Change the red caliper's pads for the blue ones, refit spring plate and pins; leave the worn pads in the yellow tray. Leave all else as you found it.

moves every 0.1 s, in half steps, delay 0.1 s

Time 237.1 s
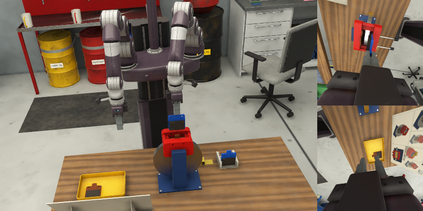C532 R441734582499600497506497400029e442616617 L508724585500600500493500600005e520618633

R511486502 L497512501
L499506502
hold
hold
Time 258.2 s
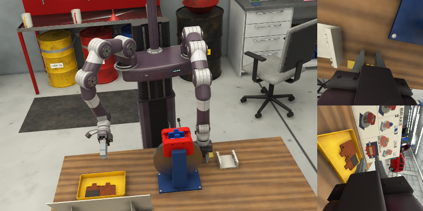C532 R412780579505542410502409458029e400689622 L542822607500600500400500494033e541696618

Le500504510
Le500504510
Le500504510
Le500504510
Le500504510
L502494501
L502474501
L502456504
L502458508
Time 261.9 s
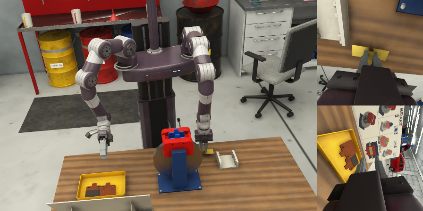C532 R412780579505542410502409458029e400689622 L545809621500600499400500499016e545682616

L501370481502498501500
L503370475502496501500
L504368473
L504372473501496498500
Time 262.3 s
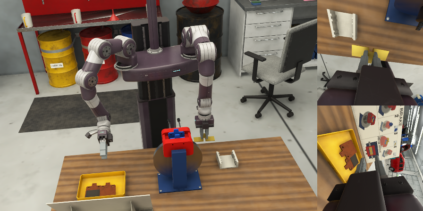C532 R412780579505542410502409458029e400689622 L545781616500600500400500497016e545654617

L503368471
L502370472502498501500
L502374472502498501500
L498382472500496500500
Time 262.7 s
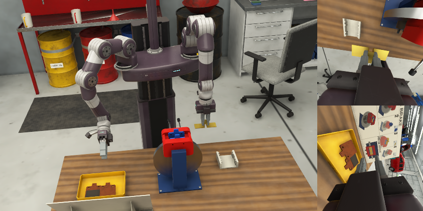C532 R412780579505542410502409458029e400689622 L545753610500600499400500495016e543629627

L487404469
L475424466500498500500
L458448459494498501500
L439464451488500499500
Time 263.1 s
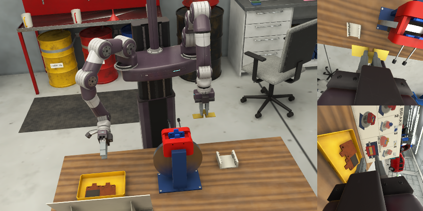C532 R412780579505542410502409458029e400689622 L540737602500600498400500493016e538617634

L424482445486500500500
L410492440484500501500
L405498440484500501500
L409500442484500501500
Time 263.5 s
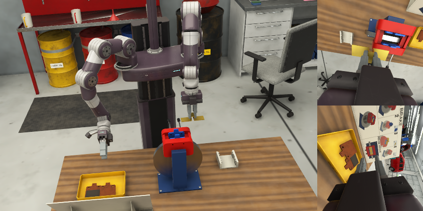C532 R412780579505542410502409458029e400689622 L522735589502599488400501493016e527619633

L420502450487502501500
L435502457489502502500
L458508473492500502500
L479514488494500501500
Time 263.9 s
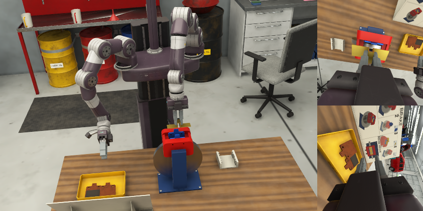C532 R412780579505542410502409458029e400689622 L508736580502598481400501493016e518624631

L492518497
L499518502
hold
L501502503
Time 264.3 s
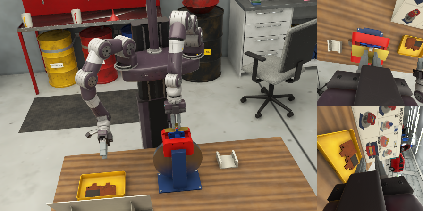C532 R412780579505542410502409458029e400689622 L507740579502598479400500493016e517627629

hold
hold
hold
L503512502
L505524503
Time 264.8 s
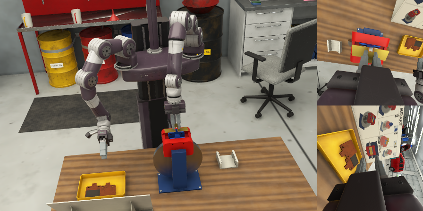C532 R412780579505542410502409458029e400689622 L507741579502598480400500493016e517628629

L504520508504500501500
L503506509511500502500
L502504508517500504500
L501506503520500506500
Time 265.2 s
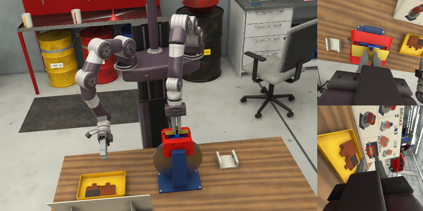C532 R412780579505542410502409458029e400689622 L507744580500599487400499493016e518631626

L500508500519500508500
L500510500518500510500
L500522500512500511500
L502532501504500512500
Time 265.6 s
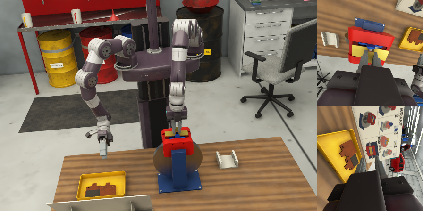C532 R412780579505542410502409458029e400689622 L507748580493600500400493493016e520636622

L508524503
L512508504
L508504503500500490500
L502506501500500478500
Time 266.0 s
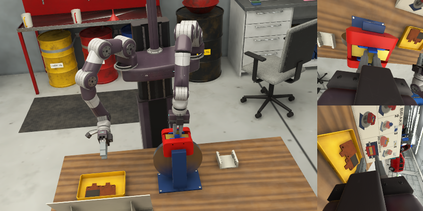C532 R412780579505542410502409458029e400689622 L507752580492600500401492493016e521639621

L499508502500500483500
L499506502
hold
hold
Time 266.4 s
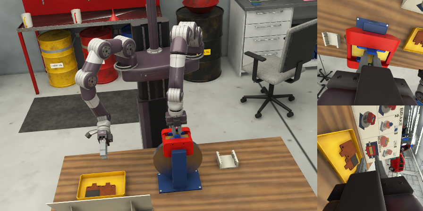C532 R412780579505542410502409458029e400689622 L507753580500600500400500493016e518641621

hold
hold
hold
L501500503500500500527
hold
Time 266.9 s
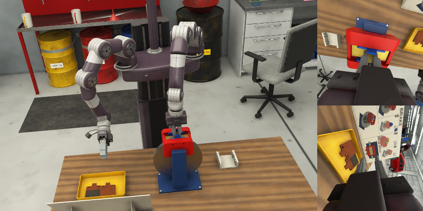C532 R412780579505542410502409458029e400689622 L507753580500600500400500493036e517641621

hold
hold
L501494503
L501470503
L502446504
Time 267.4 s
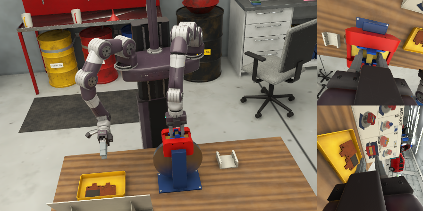C532 R412780579505542410502409458029e400689622 L507752580500600500400500493043e517639622

L502446511
L500458522
L499476543
L500490568
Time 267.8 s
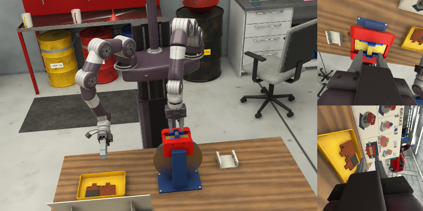C532 R412780579505542410502409458029e400689622 L507742583500600499400500493043e518630626

L498502591504500501500
L497508607509500501500
L497514614512500501500
L497518614514500500500
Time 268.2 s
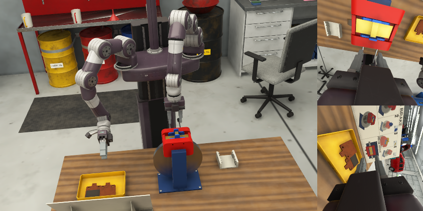C532 R412780579505542410502409458029e400689622 L506743602500600503400500493043e515624632

L496520601516500501500
L497522583513500502500
L500528556509502501500
L502536533
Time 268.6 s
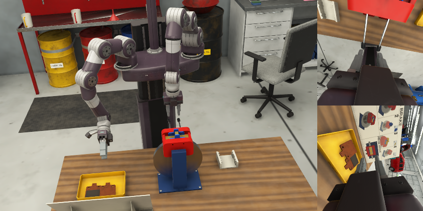C532 R412780579505542410502409458029e400689622 L504748621499599512400500493043e512626633

L501536516503500499500
L500532507
L501518503
hold
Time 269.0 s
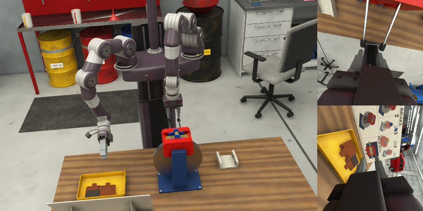C532 R412780579505542410502409458029e400689622 L504756624500599514400501494043e510631631

hold
hold
hold
L501500488496500502500
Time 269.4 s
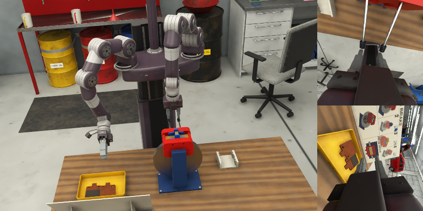C532 R412780579505542410502409458029e400689622 L504756624500599514400501494043e511631631

L501500477492500502500
L502496465483500500500
L502494455476500500500
L502494458483500500500
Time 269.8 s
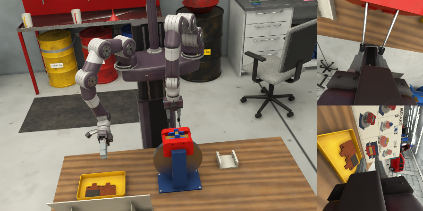C532 R412780579505542409502409458029e400689622 L505755618499600505400499494043e511631631

L501496467
L501498464
L500498461
L500496447
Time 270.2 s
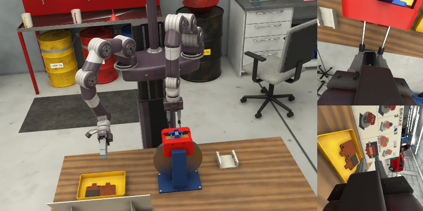C532 R412780579505542409502409458029e400689622 L505755615500600503400500494043e512632629

L500498432
L503500429
L502498431
L502498441
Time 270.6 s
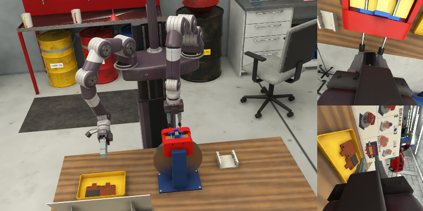C532 R412780580505542409502409458029e400689622 L505755608500600503400500494043e514634627

L501498452
L499498458
L500498461
hold
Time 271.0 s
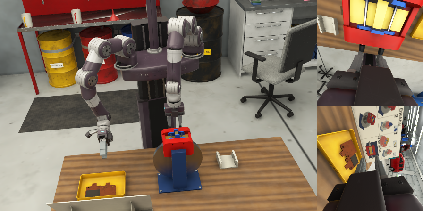C532 R412780579505542409502409458029e400689622 L506755602500600503400500494043e514635626

L499498477
L499498487
L499498497
L500498500
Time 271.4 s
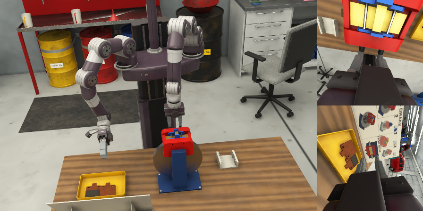C532 R412780579505542409502409458029e400689622 L506755602500600502400500494043e514634626

L500498500497500501500
L500498500
hold
L501498503
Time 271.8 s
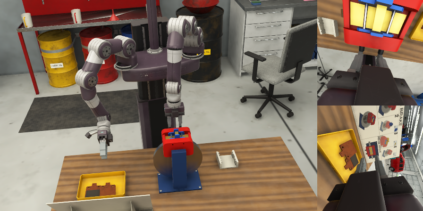C532 R412780579505542410502409458029e400689622 L506755602500600501400500493042e514634627

L501492513
L500482524
L501464523
L502446511
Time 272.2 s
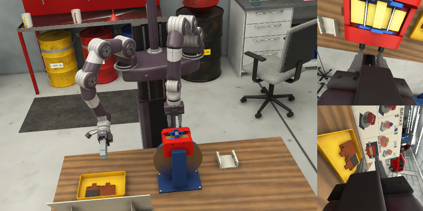C532 R412781578505542410502409458029e400689622 L505753605500600500400500494043e514629629

L503424502
L503410499
L501416498
L501432498
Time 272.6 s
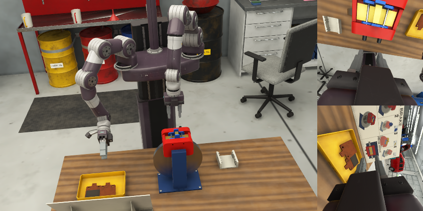C532 R412780579505542410502409458029e400689622 L506736605499600499400499494043e517617638

L502462501
L502486501
hold
hold
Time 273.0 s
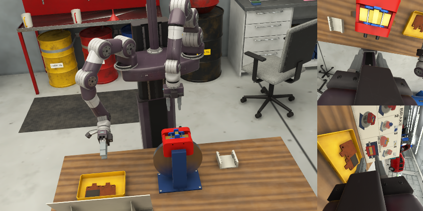C532 R412780579505542410502409458029e400689622 L506730605499600500400499494043e518614640

hold
L502498504
hold
hold
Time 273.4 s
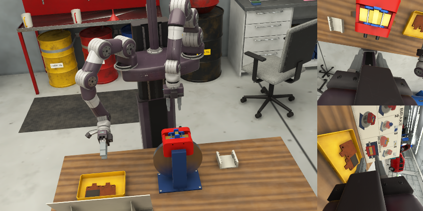C532 R412780579505542410502409458029e400689622 L506730605499600500400499494043e518614640

hold
hold
hold
hold
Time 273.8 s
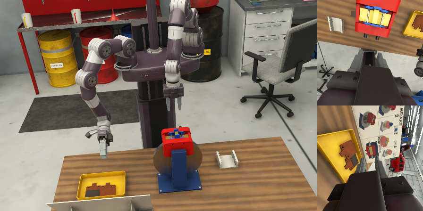C532 R412780579505542410502409458029e400689622 L506730605499600500400499494043e518614640

done
